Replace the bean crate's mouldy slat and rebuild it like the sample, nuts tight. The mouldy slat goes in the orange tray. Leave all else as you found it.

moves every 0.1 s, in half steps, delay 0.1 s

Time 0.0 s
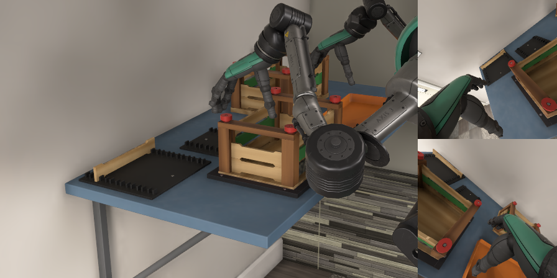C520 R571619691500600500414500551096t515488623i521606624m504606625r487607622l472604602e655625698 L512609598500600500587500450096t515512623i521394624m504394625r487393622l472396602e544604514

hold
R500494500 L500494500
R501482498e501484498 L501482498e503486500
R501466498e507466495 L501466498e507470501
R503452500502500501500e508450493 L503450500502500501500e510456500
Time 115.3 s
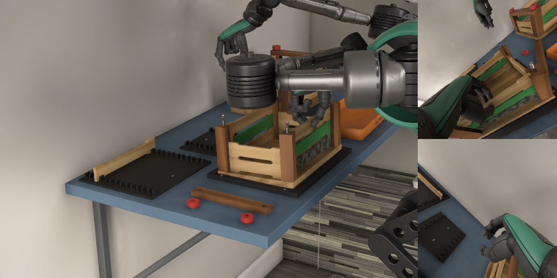C520 R509616719500600500407500538020t515529624i524564625m506564625r490540566l478539559e613590715 L550632645493600504584508447012t515469623i523442623m506442622r490460564l479461558e513586570

Lr500500501
Lt500492499
L497498500t500489498
Lt500487498
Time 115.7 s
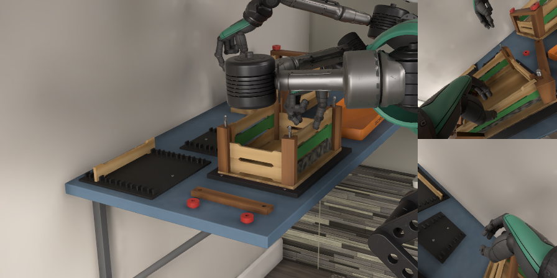C520 R508616719500600500407500538020t515529624i524564625m506564625r490540566l478539559e613590715 L549633645493600504584508447031t514481626i523435625m506435625r490460566l479461560e513585570

Lt500486497
Lt501485497
Lt501484497
Lt501484497
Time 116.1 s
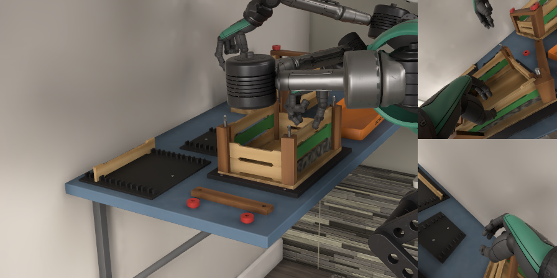C520 R509616719500600500407500538020t515529624i524564625m506564625r490540566l478539559e613590715 L549633645493600504584508447028t515478625i523435625m506435625r490460566l479461560e513586570

Lt501483496
Lt501483496
Lt501483496
Lt501483496
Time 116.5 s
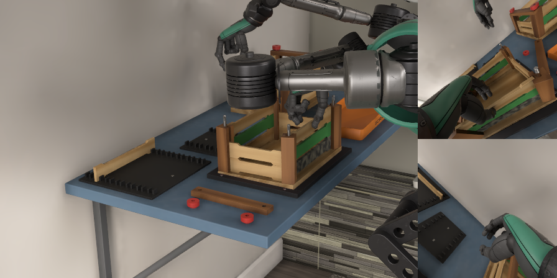C520 R509616719500600500407500538020t515529624i524564625m506564625r490540566l478539559e613590715 L550632645493600504584508447025t515475625i523435625m506435625r490460566l479461560e513585570

Lt501483496
hold
Lt501488497
Lt500507502
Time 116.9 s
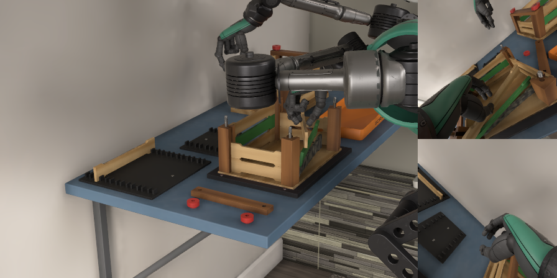C520 R509616719500600500407500538020t515529624i524564625m506564625r490540566l478539559e613590715 L549632645493600504585508447015t515464623i523435625m506435625r490460566l479461560e513585570

Lt499512503
hold
Lt500506501
hold
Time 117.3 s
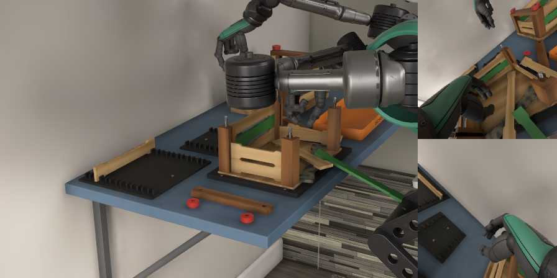C520 R508616719500600500407500538020t515529624i524564625m506564625r490540566l478539559e613590715 L549632646493600504585508447019t515469624i523435625m506435625r490460566l479461560e513585570

hold
Lt500501500
hold
R507498498498500499500t500496500i500504500m500504500
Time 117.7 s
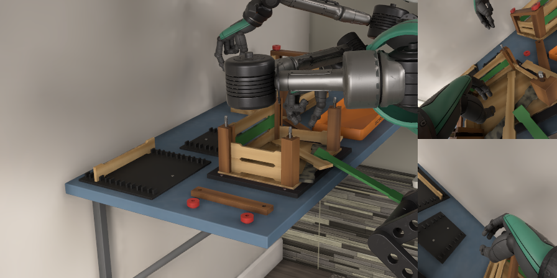C520 R508616719500600500407500538020t515529624i524564625m506564625r490540566l478539559e613590715 L549632646493600504585508447021t515471624i523435625m506435625r490460566l479461560e513586570

R525500494496504499500t500491500i500509500m500509500
R547504489491506498500
R571506485486508499500
R588506481481510498500
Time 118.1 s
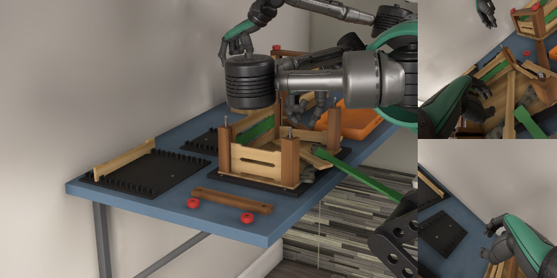C520 R513616718501600497408502540034t515522624i524571625m506571625r490540566l478539559e618591717 L549632645493600504585508447022t515472624i523435625m506435625r490460566l479461560e513586570

R594508479481512495500
R596508477481512495500e584498517
R597508478479512494500
R597508478478512495500
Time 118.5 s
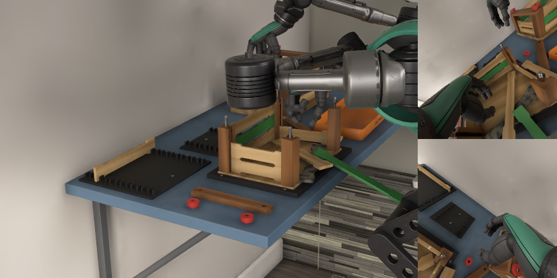C520 R530618714501599486411508546038t515520624i524573625m507573625r490540566l478539559e635592721 L549632646493600504585508447022t515472624i523435625m506435625r490460566l479461560e513585570

R597508478478512495500
R597508478478512495500
R598510477478514495500
R597514475477514494500
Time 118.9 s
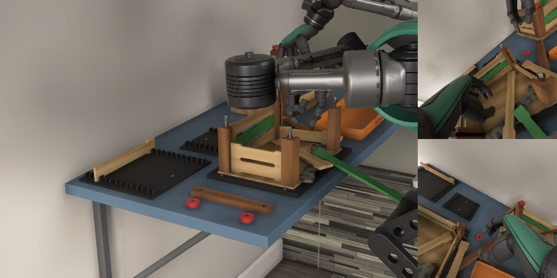C520 R550619709502596472416517552038t515520624i524573625m506573625r490540566l478539559e655590722 L549632646493600504585508447022t515472624i523435625m506435625r490460566l479461560e513585570

R594520473474514494500
R591524473471516495500
R588530471469518493500
R582534471469520493500
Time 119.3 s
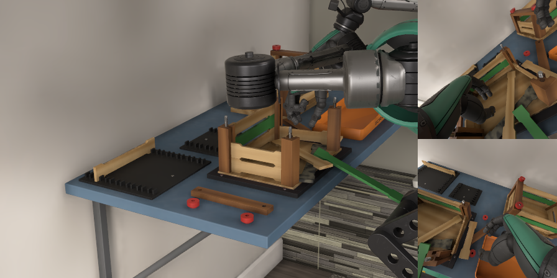C520 R572624702500588453423530557038t515520624i524573625m506573625r490540566l478539559e676582716 L549632646493600504585508447022t515472624i523435625m506435625r490460566l479461560e513585570

R575536471469520493500e569454450
R568538473468520495500
R563540473468518495500
R561542472469518493500
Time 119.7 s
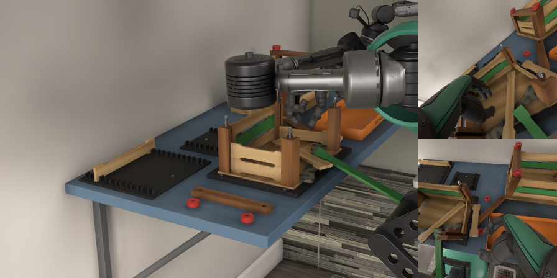C520 R588631695495576435433546558038t515520624i524573625m506573625r490540566l478539559e692571705 L549632645493600504585508447022t515472624i523435625m506435625r490460566l479461560e513586570

R559542471469518493500
R557544471469520493500
R555542470471520495500
R552542467471518495500
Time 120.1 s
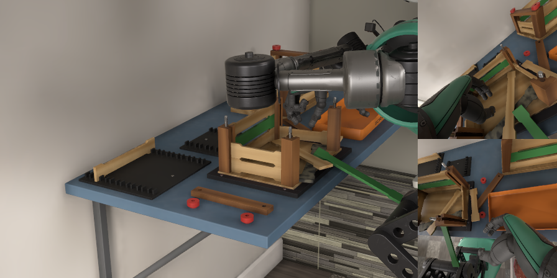C520 R600640688488560421443561555038t515520624i524573625m506573625r490540566l478539559e698565697 L549632645493600504585508447022t515472624i523435625m506435625r490460566l479461560e513585570

R543542463468518495500
R531542458468518495500
R518542453469518493500
R504542447471518495500
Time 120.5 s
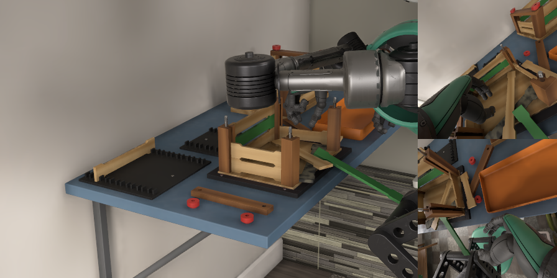C520 R609648680478541411452575546038t515520624i524573625m506573625r490540566l478539559e701563693 L549632645493600504585508447022t515472624i523435625m506435625r490460566l479461560e513585570

R491540438471520495500
R479538434472518493500
R466534431472516493500
R459530436475516496500
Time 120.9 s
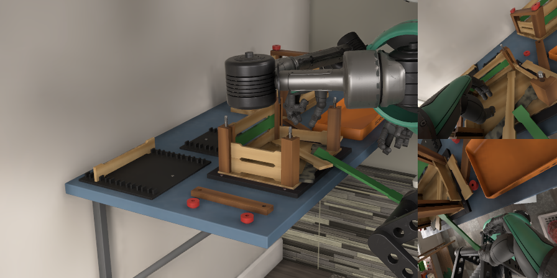C520 R607656667467523408461585535038t515520624i524573625m506573625r490540566l478539559e697568699 L549632645493600504585508447022t515472624i523435625m506435625r490460566l479461560e513585570

R465522448483512496500
R472516462488508496500
R477512468491506498500
R483510476493506499500
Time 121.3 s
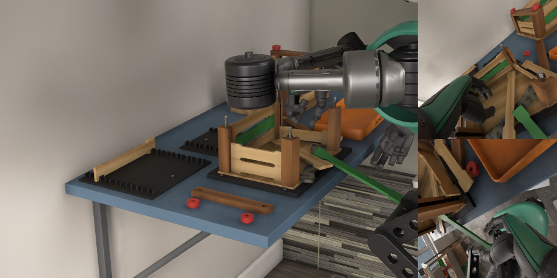C520 R599661656460510409466591525038t515520624i524573625m506573625r490540566l478539559e689577708 L549632646493600504585508447022t515472624i523435625m506435625r490460566l479461560e513585570

R492504488496504499500
hold
hold
hold
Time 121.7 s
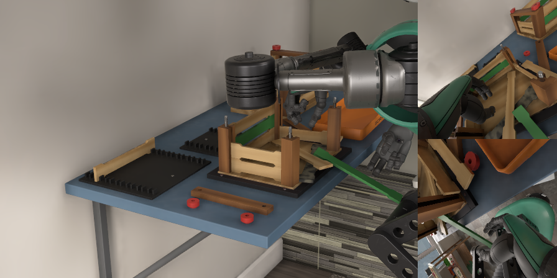C520 R596662653457507410467592523038t515520624i524573625m506573625r490540566l478539559e687581710 L549632646493600504585508447022t515472624i523435625m506435625r490460566l479461560e513585570

R495508493503500500500
R489518486506502499500
R488524480507502501500
R486524479507502501500
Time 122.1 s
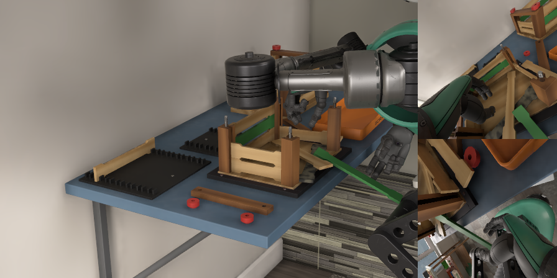C520 R595664651457509410467591525038t515520624i524573625m506573625r490540566l478539559e685582711 L549632645493600504585508447022t515472624i523435625m506435625r490460566l479461560e513585570

R486520476507502501500
R484516475506502499500
R486510476503502500500
R488506477
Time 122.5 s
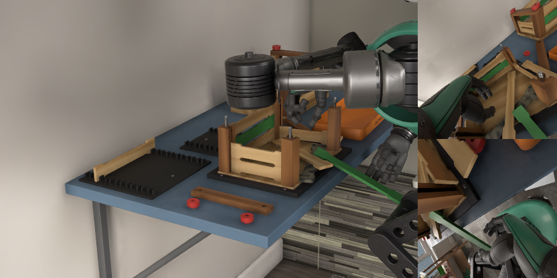C520 R592669646456513411467590529038t515520624i524573625m506573625r490540566l478539559e681588713 L549632645493600504585508447022t515472624i523435625m506435625r490460566l479461560e513585570

R491504480
R491502482
R493502484
R493502484
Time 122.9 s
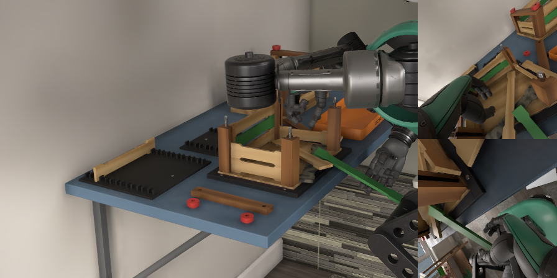C520 R589669641455512411467590529038t515520624i524573625m506573625r490540566l478539559e678593714 L549632646493600504585508447022t515472624i523435625m506435625r490460566l479461560e513585570

hold
hold
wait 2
R500498500t500503500i500497500m500497500
Rt500505500i500495500m500495500
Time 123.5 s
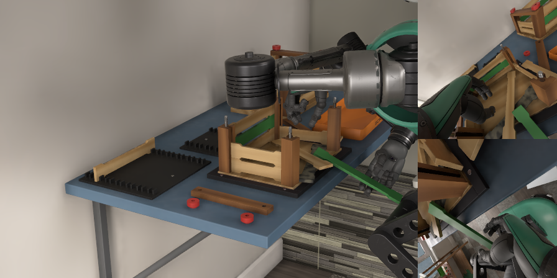C520 R589670640455513411467590529038t515520624i524573625m506573625r490540566l478539559e677595714 L549632646493600504585508447022t515472624i523435625m506435625r490460566l479461560e513585570

R501498498i500495500m500495500
R501498498t500504500i500495500m500495500
Rt500504500i500495500m500495500
Ri500495500m500495500
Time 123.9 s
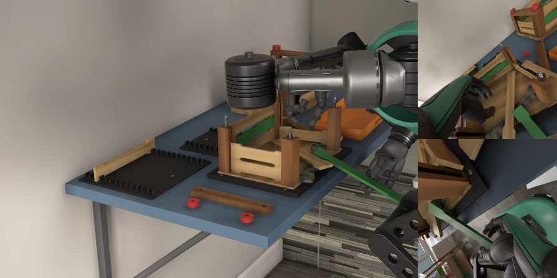C520 R589669640455513412467590529027t515525624i524568625m506568625r490540566l478539559e677595714 L549632646493600504585508447022t515472624i523435625m506435625r490460566l479461560e513585570

Rt500504500i500495500m500495500
Rt500504500i500494500m500495500
Rt500504500i500494500m500495500
Rt500504500i500494500m500494500
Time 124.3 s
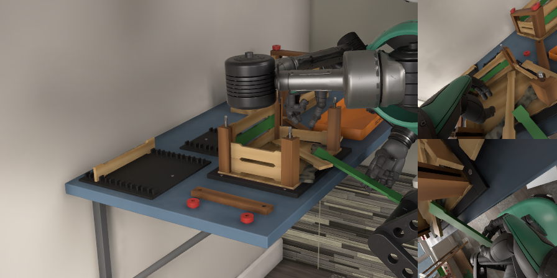C520 R589669640455513412467590529017t515530624i524561626m506561626r490540566l478539559e677595714 L549632646493600504585508447022t515472624i523435625m506435625r490460566l479461560e513585570

Rt500504500i500494500m500494500
Rt500504500i500494500m500494500
Rt500504500i500494499m500494499
Rt500501500i499498499m500499499
